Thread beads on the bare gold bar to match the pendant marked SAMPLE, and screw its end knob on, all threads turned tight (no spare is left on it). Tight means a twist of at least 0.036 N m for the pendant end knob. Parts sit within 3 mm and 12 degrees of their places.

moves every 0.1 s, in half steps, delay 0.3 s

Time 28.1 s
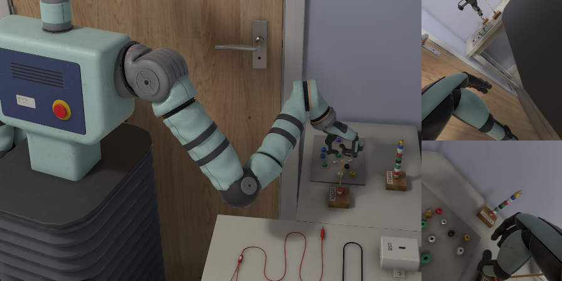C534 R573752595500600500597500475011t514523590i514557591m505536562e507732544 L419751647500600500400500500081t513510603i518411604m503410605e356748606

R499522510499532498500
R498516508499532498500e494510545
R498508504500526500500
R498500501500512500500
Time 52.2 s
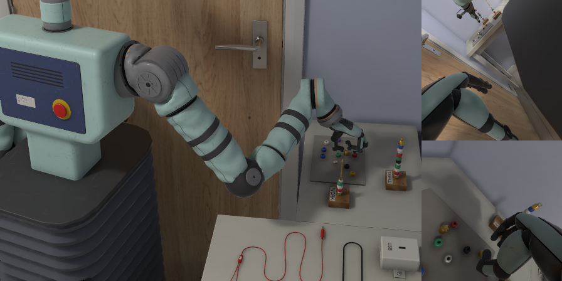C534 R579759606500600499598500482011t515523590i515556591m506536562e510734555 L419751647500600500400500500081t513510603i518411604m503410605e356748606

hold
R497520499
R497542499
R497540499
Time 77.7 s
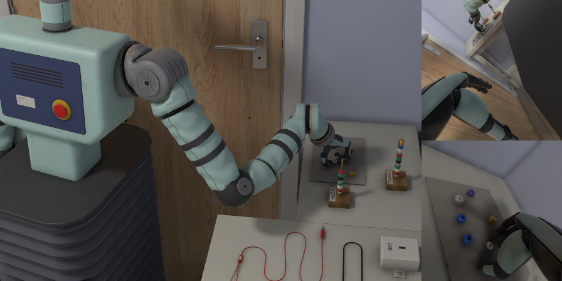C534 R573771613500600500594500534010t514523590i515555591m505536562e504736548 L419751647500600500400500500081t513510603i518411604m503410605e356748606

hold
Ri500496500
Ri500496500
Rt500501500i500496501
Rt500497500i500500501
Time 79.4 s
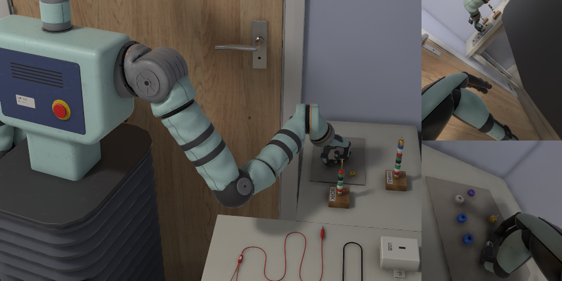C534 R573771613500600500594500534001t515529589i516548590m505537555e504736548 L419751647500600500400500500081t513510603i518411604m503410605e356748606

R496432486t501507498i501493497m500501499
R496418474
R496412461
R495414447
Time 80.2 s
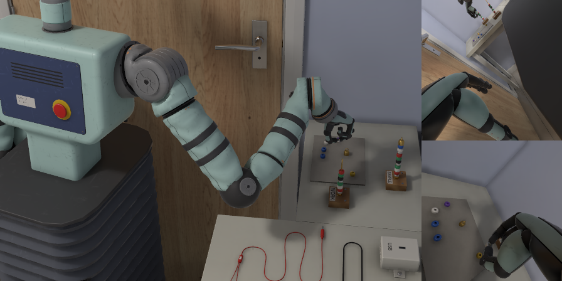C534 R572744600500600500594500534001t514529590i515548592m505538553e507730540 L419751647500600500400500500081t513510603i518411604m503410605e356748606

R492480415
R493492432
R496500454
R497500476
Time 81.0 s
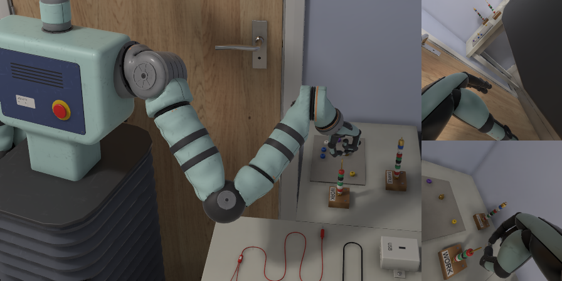C534 R570736575500600500594500534001t514529590i515548592m505538553e499725524 L419751647500600500400500500081t513510603i518411604m503410605e356748606

R498508501
R499518503
R499518503
R498514501
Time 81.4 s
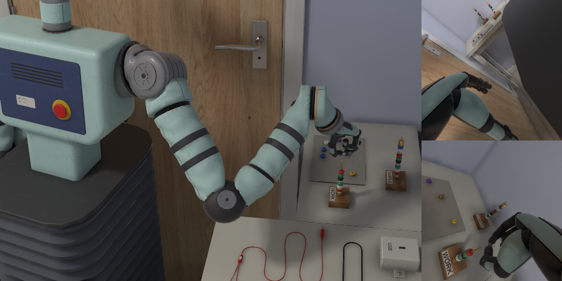C534 R570737575500600500594500534001t514529590i515548592m505538553e498726524 L419751647500600500400500500081t513510603i518411604m503410605e356748606

R498514501e490514511
R497514499
R497508499
hold
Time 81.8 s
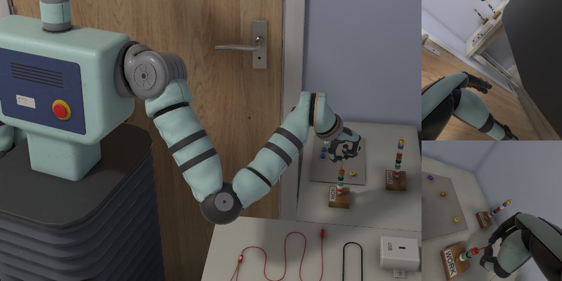C534 R570742576500600500594500534001t514529590i515548592m505538553e496728526 L419751647500600500400500500081t513510603i518411604m503410605e356748606

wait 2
Rt501503499i501496498
Rt500500499i500499500
Rt500499500i500501500
Rt500498500i500502500
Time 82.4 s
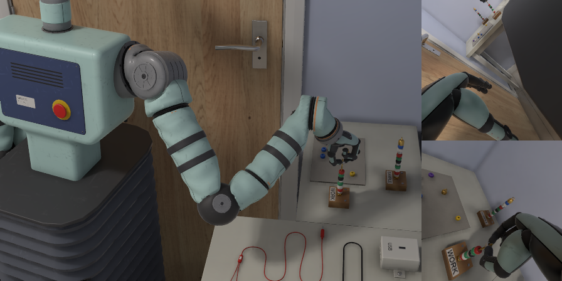C534 R570743575500600500594500534001t514529590i515548592m505538553e495729526 L419751647500600500400500500081t513510603i518411604m503410605e356748606

Rt500496500i499506500m500500502
Rt500494500i499508500m500500505
Rm500499506
Rm500499506
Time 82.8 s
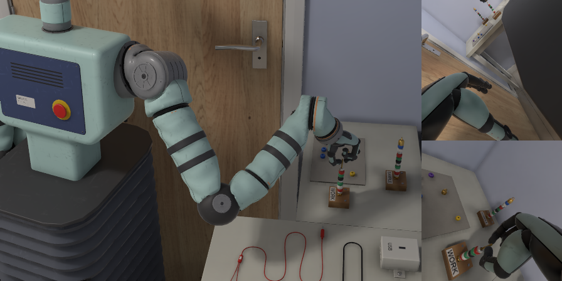C534 R570743575500600500594500534003t514528590i515549592m505538553e495729526 L419751647500600500400500500081t513510603i518411604m503410605e356748606

Rt500499500
Rm500500503
R498488501
R498470501
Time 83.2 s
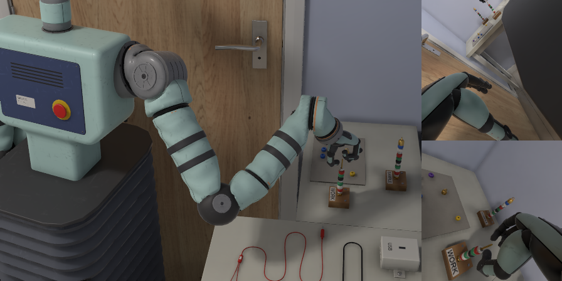C534 R570743575500600500594500534011t514522590i514556592m505536560e495729526 L419751647500600500400500500081t513510603i518411604m503410605e356748606

R497464515500504500500
R497476541500512500500
R497490567500518500500
R499502584500520500500e539516563
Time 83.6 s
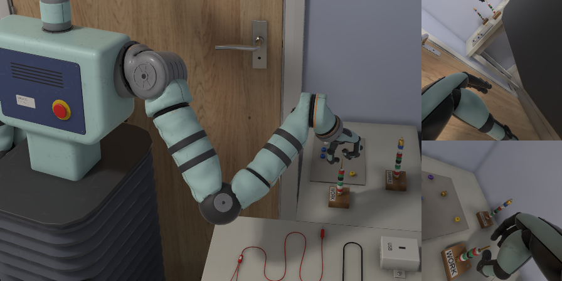C534 R570739576500600500594500534012t514522590i514556592m505536562e498727526 L419751647500600500400500500081t513510603i518411604m503410605e356748606

R498510592500520500500e535522575
R496516593500520500500
R497520590502520499500
R495526586502520499500
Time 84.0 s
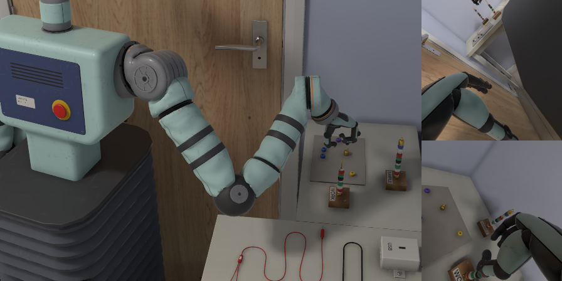C534 R570739592500600500598500520012t514522590i514556592m505537562e507730538 L419751647500600500400500499081t513510603i518411604m503410605e356748606

R496534584499520498500
R496538581499518498500
R497544578502518499500
R497550574502520499500
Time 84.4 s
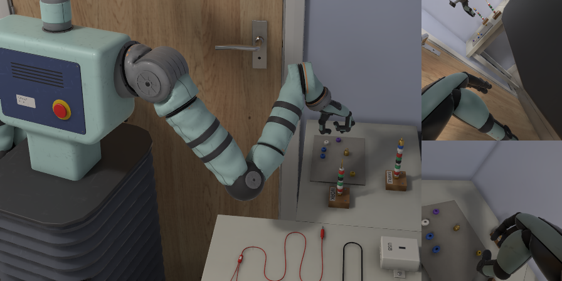C534 R570744609500600500600500506012t514522590i514556592m505537562e510733552 L419751647500600500400500500081t513510603i518411604m503410605e356748606

R497548562502520499500
R497538546502518499500
R495524526502514499500
R496508509
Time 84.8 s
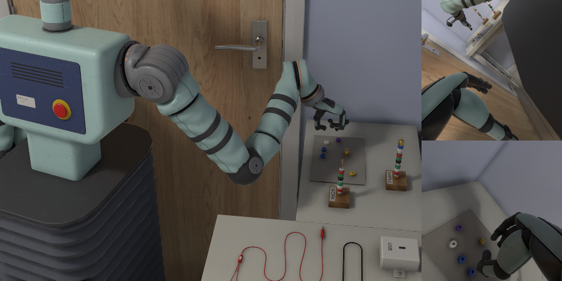C534 R570754627500600499600500491012t514522590i514556592m505537562e510736569 L419751647500600500400500500081t513510603i518411604m503410605e356748606

hold
hold
hold
hold
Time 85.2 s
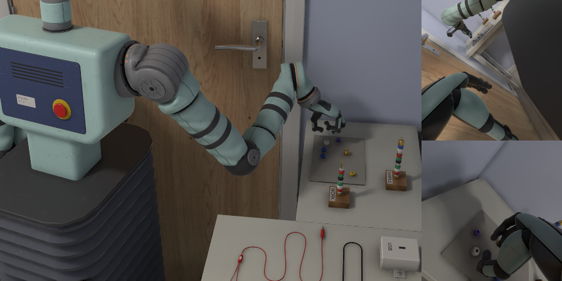C534 R570761634500600500598500481012t514522590i514556592m505537562e509736577 L419751647500600500400500500081t513510603i518411604m503410605e356748606

R497522499e504498491
R497544499e504498486
R499540498e501500490
R499526498e500500493
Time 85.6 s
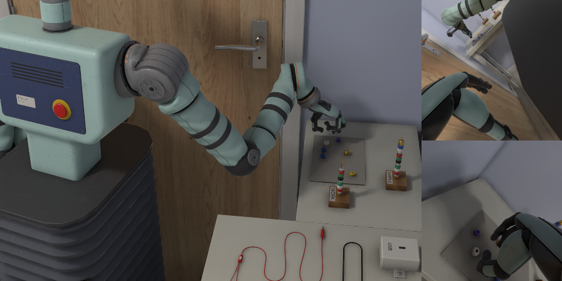C534 R570763634500600500598500481012t514522590i514556592m505537562e509736576 L419751647500600500400500500081t513510603i518411604m503410605e356748606

R497516499
R497508499
hold
hold
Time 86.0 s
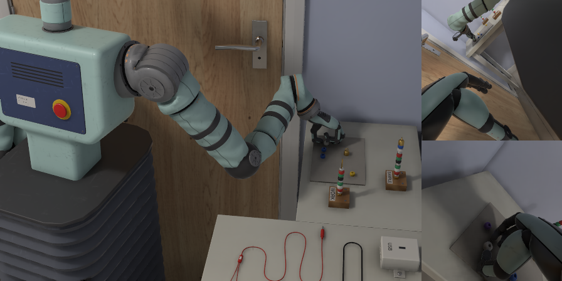C534 R570770634500600500598500481012t514522590i514556592m505537562e509736574 L419751647500600500400500500081t513510603i518411604m503410605e356748606

Rt500503500i500497500
Rt500505500i500495500
hold
Ri500496500
Ri500496500
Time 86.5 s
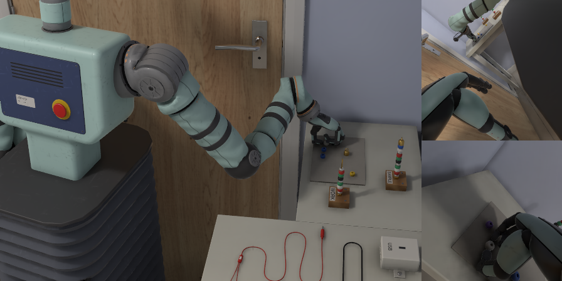C534 R570771634500600500598500481010t514524590i515555591m505537562e509736574 L419751647500600500400500500081t513510603i518411604m503410605e356748606

Rt500498500i500500501
Rt500499499i500499499m500500499
Rt500501499i500499499m500500497
Ri500497499
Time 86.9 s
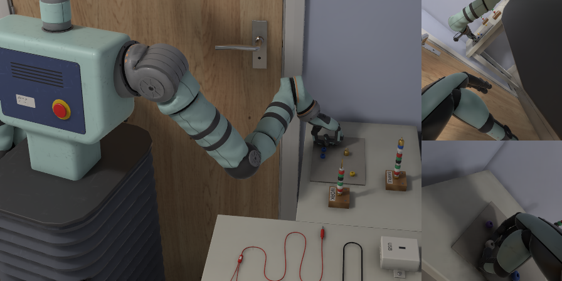C534 R570771634500600500598500481004t514527590i515551591m505537562e509736574 L419751647500600500400500500081t513510603i518411604m503410605e356748606

Rm500500497
Rt500502500m500500497
Ri500498500
Rm500500498
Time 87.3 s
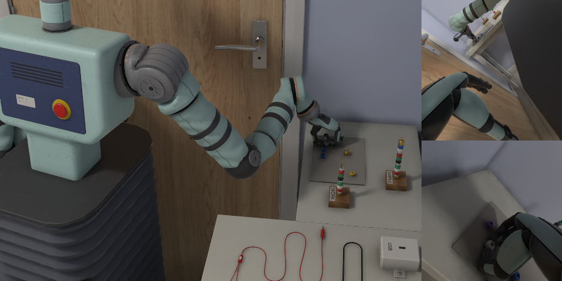C534 R570771634500600500598500481005t514526590i515550591m506537559e509736574 L419751647500600500400500500081t513510603i518411604m503410605e356748606

R497496499t501503499
R496482498i501497499
R497466495
R499446487
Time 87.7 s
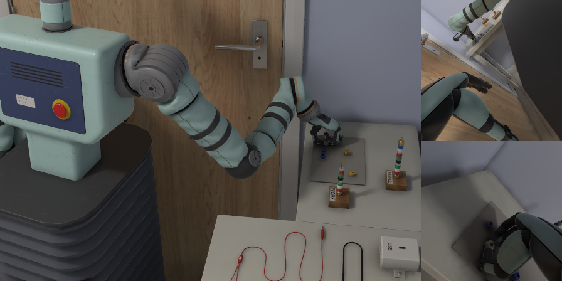C534 R570771634500600500598500481004t514526590i515549591m506537556e509736574 L419751647500600500400500500081t513510603i518411604m503410605e356748606

R499428475
R498418457e499500491
R498416441e500502484
R498422425e495504480
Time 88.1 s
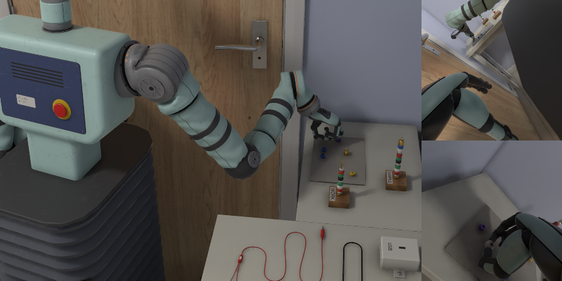C534 R570762632500600501598500481004t515527590i516549591m506537556e508737574 L419751647500600500400500500081t513510603i518411604m503410605e356748606

R498432413e492506475
R498444406e491504466
R500456401e489504458
R499466396e488502449
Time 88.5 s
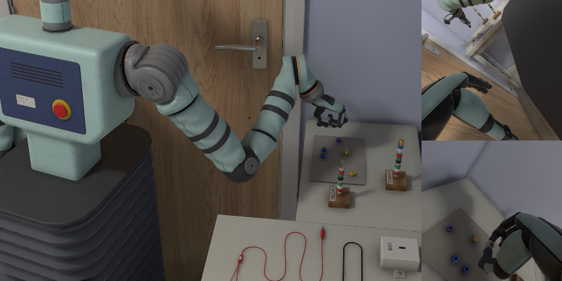C534 R570745618500600501598500481004t515527590i516549591m506537556e507738569 L419751647500600500400500500081t513510603i518411604m503410605e356748606

R498476394e485498439
R498484397e481496432
R497492404e480492431
R498496425e482492441
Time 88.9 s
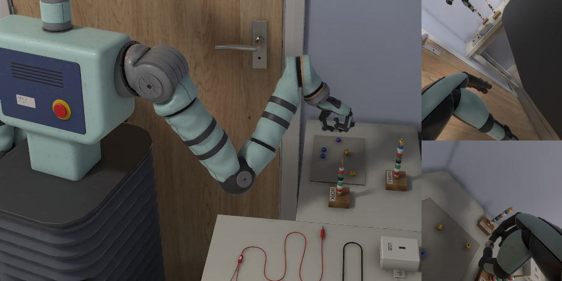C534 R570737596500600501598500481004t515527590i516549591m506537556e504738557 L419751647500600500400500500081t513510603i518411604m503410605e356748606

R498500450
R498500473
hold
hold
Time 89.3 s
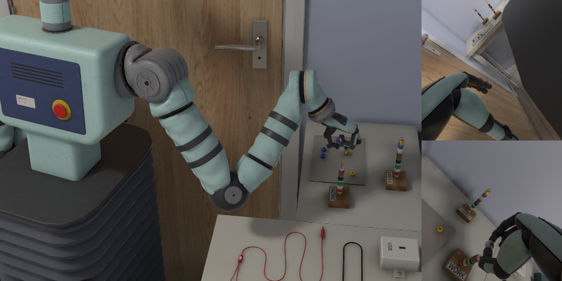C534 R570736578500600501598500481004t515527590i516549591m506537556e501737546 L419751647500600500400500500081t513510603i518411604m503410605e356748606

R498496501
R498498501
R498508501
R499518498
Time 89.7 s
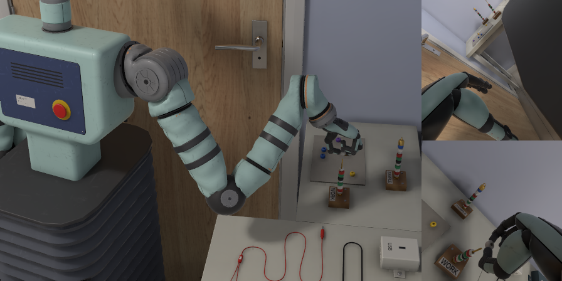C534 R570736575500600500598500481004t515527590i516549591m506537556e499737543 L419751647500600500400500500081t513510603i518411604m503410605e356748606

R497518499
R498514501
R498514501
R497516499
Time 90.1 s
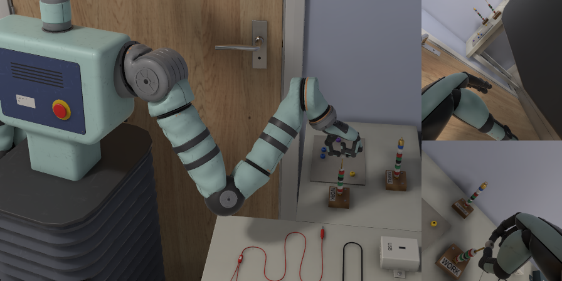C534 R570740575500600500598500481004t515527590i516549591m506537556e498737542 L419751647500600500400500500081t513510603i518411604m503410605e356748606

R497510499
hold
hold
hold
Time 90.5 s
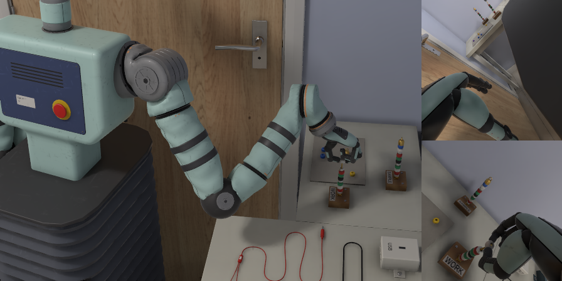C534 R570744575500600500598500481004t515527590i516549591m506537556e496737540 L419751647500600500400500500081t513510603i518411604m503410605e356748606

Rt500501500i500498500
Rt500499500i500499500
Ri500501500
Rt500498500i500502500
Rt500498500i500503500
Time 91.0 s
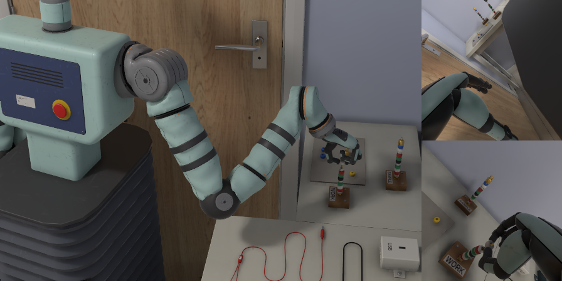C534 R570744575500600500598500481004t515526590i516549592m506537556e496737540 L419751647500600500400500500081t513510603i518411604m503410605e356748606

Rt500497500i500503500
Ri499505500m500500502
Rt500499500m500500504
Rm500500505
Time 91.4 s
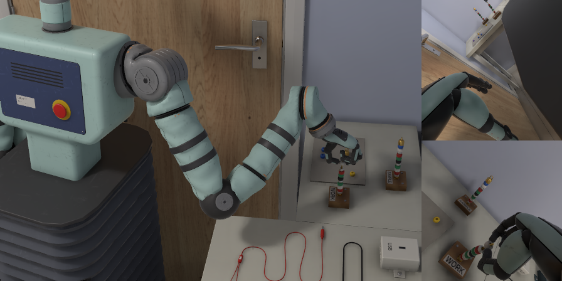C534 R570744575500600500598500481008t515524590i516552592m506537556e496737540 L419751647500600500400500500081t513510603i518411604m503410605e356748606

hold
R497484499m500500502
R497464499
R497462515m500500501
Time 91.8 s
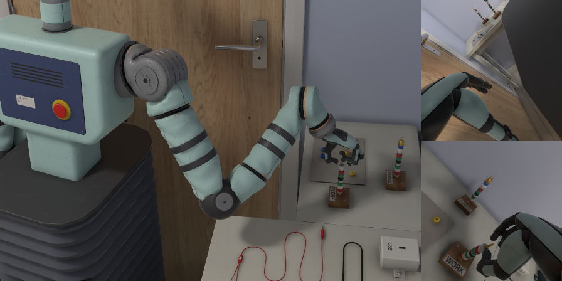C534 R570744575500600500598500481011t515522590i515556592m506536560e496737540 L419751647500600500400500500081t513510603i518411604m503410605e356748606

R494476541
R491492563
R491506579e516508551
R491518584e510506545
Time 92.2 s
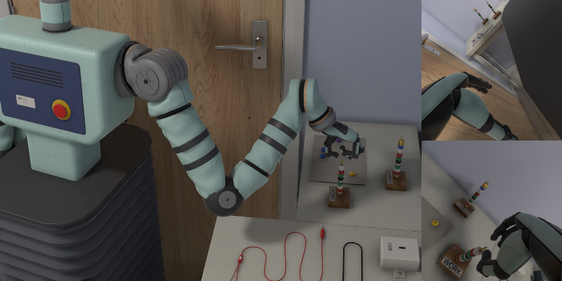C534 R570739576500600500598500481011t514522590i515556592m506536562e498737544 L419751647500600500400500500081t513510603i518411604m503410605e356748606

R489528581e505506541
R487536577500498500500e503506533
R488542574e502504527
R489548569
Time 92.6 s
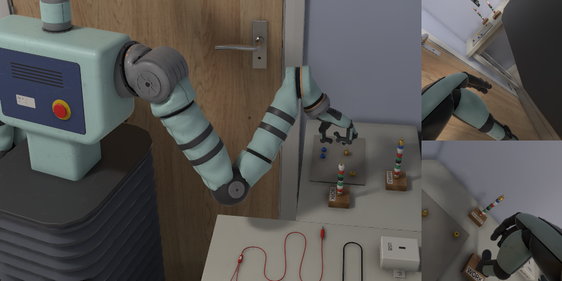C534 R568741595500600500598500481011t515522590i515556592m506536562e502739557 L419751647500600500400500500081t513510603i518411604m503410605e356748606

R491556563
R492552553
R493540536502498499500
R496526521
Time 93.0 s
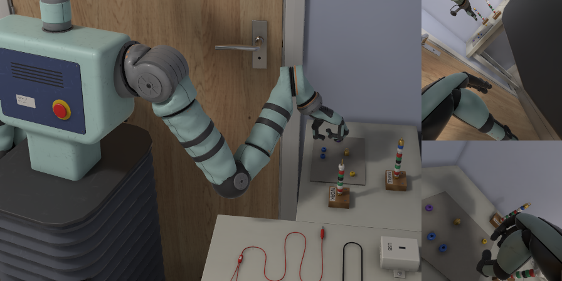C534 R566752612500600499598500482011t515522590i515556592m506536562e502740563 L419751647500600500400500500081t513510603i518411604m503410605e356748606

R497508506
hold
R497496499
hold
